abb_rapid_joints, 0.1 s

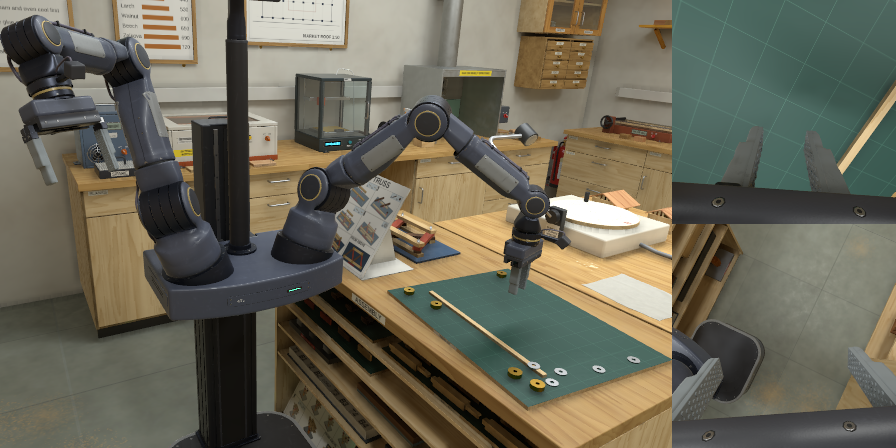R joints 25 -25 -7 95 2 89 -66, 256 -390 440, 35 20 -91, 50 -86 0, 110. L joints 19 41 -35 74 9 56 -33, 443 549 104, 0 0 -100, 26 -96 0, 36. Torso joints 589. Base. Camera 1236 -487 675, -80 50 -33, 51 86 4
T_ROB_R: MoveAbsJ [25.3,-25.2,-7.3,94.8,1.9,88.9,-66.1], vmax, fine, tool0;
T_ROB_R: g_MoveTo 110.0;
T_ROB_L: MoveAbsJ [19.2,41.2,-34.6,74.2,9.3,56.0,-32.8], vmax, fine, tool0;
T_ROB_L: g_MoveTo 35.8;
Set_torso [588.7];
Set_base [0.0,0.0,0.0];

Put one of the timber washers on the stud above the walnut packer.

T_ROB_L: MoveAbsJ [18.8,42.0,-34.5,73.0,9.4,56.5,-31.7], vmax, fine, tool0;
Set_base [-0.1,0.0,0.0];
